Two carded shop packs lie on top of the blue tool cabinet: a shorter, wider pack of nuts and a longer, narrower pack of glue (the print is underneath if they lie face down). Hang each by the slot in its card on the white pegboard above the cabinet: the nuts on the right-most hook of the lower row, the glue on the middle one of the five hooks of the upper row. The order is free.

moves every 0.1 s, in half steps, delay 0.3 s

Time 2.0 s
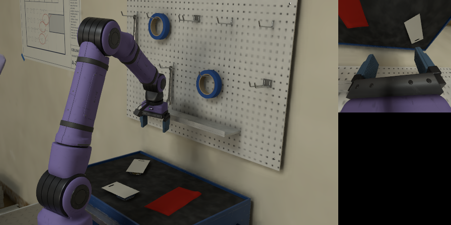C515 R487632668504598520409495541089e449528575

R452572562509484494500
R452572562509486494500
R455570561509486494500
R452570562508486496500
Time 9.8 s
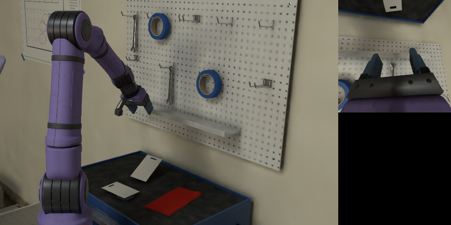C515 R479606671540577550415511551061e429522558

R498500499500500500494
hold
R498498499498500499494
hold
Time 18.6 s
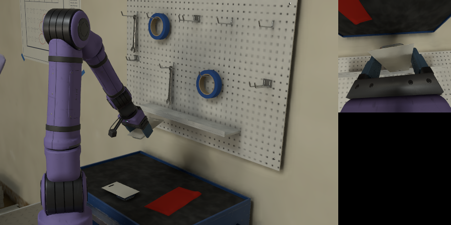C515 R478621648542578546423504564072e431520543

R521388498516506487500
R518390498516506487500
R519388497516506487500e510506454
R519388497516506487500e511506459
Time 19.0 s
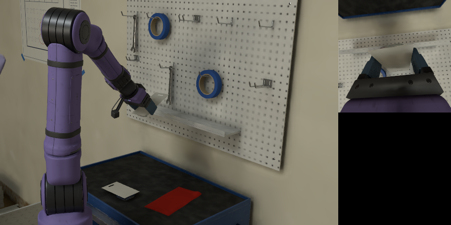C515 R483597647552568552427504568072e434520528

R519390497516506487500e509506467
R520390499516506487500e504504473
R517394500515504489500
R514408500511502491500
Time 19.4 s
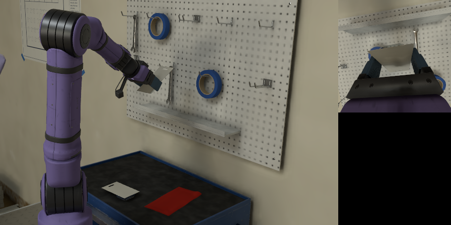C515 R488570647561555557431502572072e436522519

R512424504506502495500
R508446506504502498500
R502466504
R500484500
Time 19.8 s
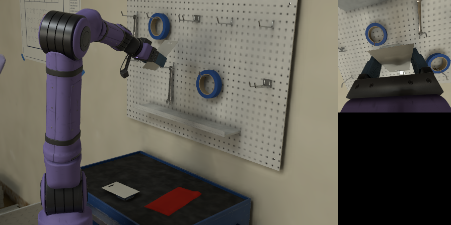C515 R492550647566546560432501574072e436522516

hold
hold
hold
hold
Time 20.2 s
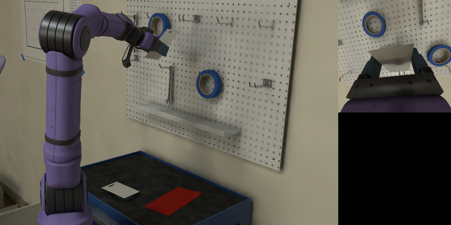C515 R493546648566545560433500574072e436522517

hold
R496500499
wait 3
R499486504
R504472512
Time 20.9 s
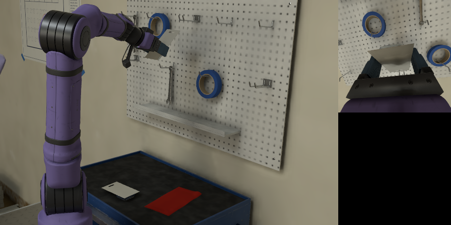C515 R493546648566545560433500574072e436522517

R510460521
R514452525501498498500
R512462521
R508476513
R505488503
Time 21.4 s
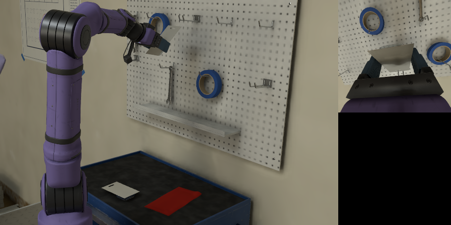C515 R495540652566545560433500574072e435521522

hold
hold
hold
R500492497
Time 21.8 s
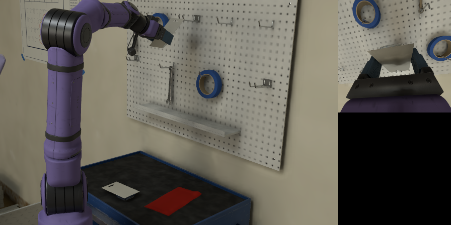C515 R497536654566545561432500573072e435521524

R501486496500502503500
R503482500e507500505
R505480506500500500500
R509480511
R512482514
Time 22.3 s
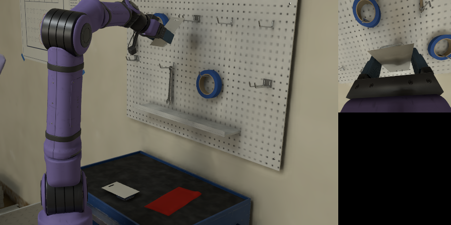C515 R498534654566545560433499574072e436521525

R510488510
R507496505
R503502502
R499504502
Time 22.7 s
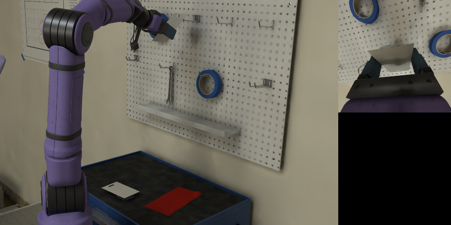C515 R500530657566545560433499574072e435520529

R500508503502500497500
R505512503505500493500
R510516507510500490500
R512518511516500484500
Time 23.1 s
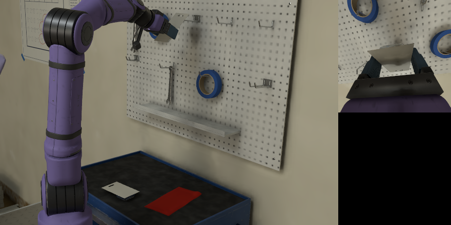C515 R501531658566545560433500574072e435520530

R514518515520502478500
R519518515522502476500
R519516518520500478500
R521512519519500479500
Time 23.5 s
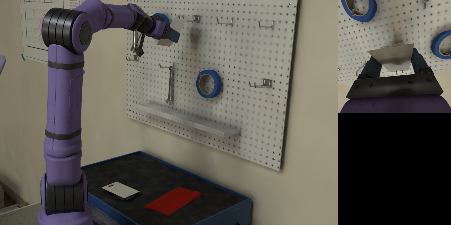C515 R505536660571530564433500574072e433520531

R522510520519500479500
R526508526519500479500
R530508531518502478500
R536506535518502478500
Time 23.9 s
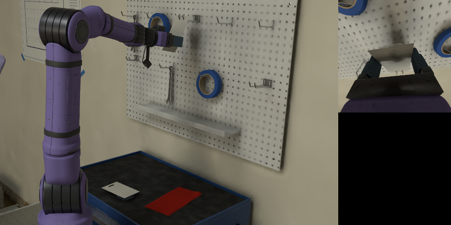C515 R508539663573510567433499574073e432520536

R539506539518498478500
R534506536515498481500
R530506531509500487500
R524506524503502492500
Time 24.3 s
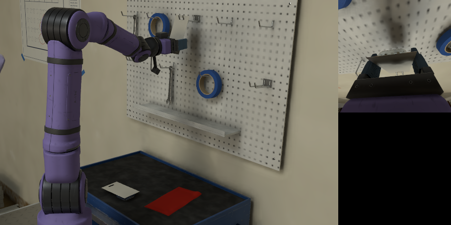C515 R514541668573485567433499574073e431520547

R514502515
hold
hold
R502500504498500496494
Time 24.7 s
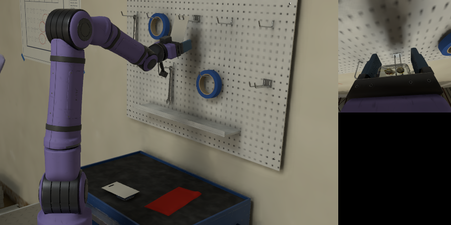C515 R516541671572478565433498574073e431521552

R496500499497500498500
R492500494493500503500
R490500490487500508500
R485500487484502513500
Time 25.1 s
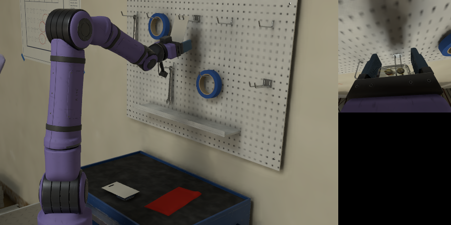C515 R516541670572480566433499574072e431521551

R483500483480502518500
R479498481478500521500
R478496480480500522500
R478494480480500522500
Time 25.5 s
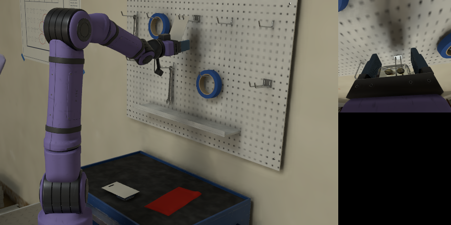C515 R513542667574500567433500574072e431520543

R478492482482500519500
R485492490490500510500
R492496494498500503500
hold
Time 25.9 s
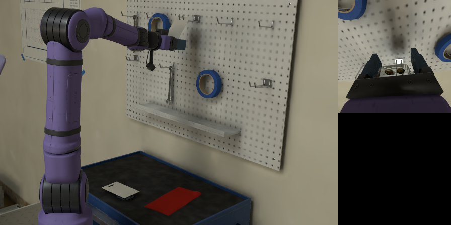C515 R509541664572520566432500574072e431520537

hold
R497500498
R498502499
R498504499
R498502499
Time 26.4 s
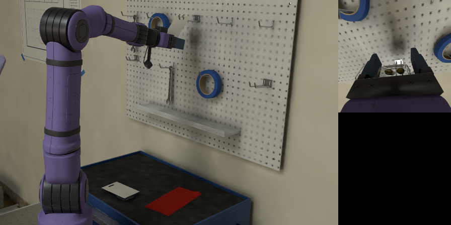C515 R509541664572521566432500574072e431520536

R498502499
hold
hold
R500502497
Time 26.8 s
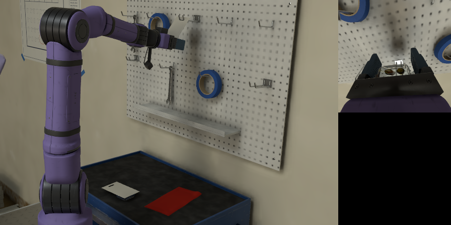C515 R509542665572520566432500574072e431520537

R501502498498498499500
R504504498
R506504502500498497500
R509504504502500494500
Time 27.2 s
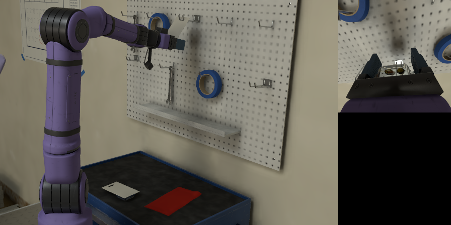C515 R509542665572520567432501573072e431520537

R508504506503500495500
R508504506503500495500
R508502506502500497500
R505502506502500497500
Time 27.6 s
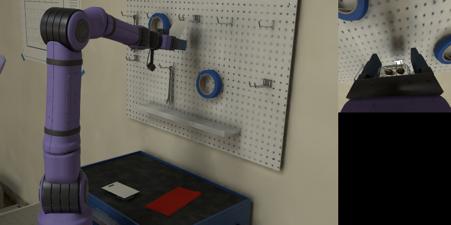C515 R511542666572515568431502573072e431520539

R502502504
hold
hold
R507504507506500495500
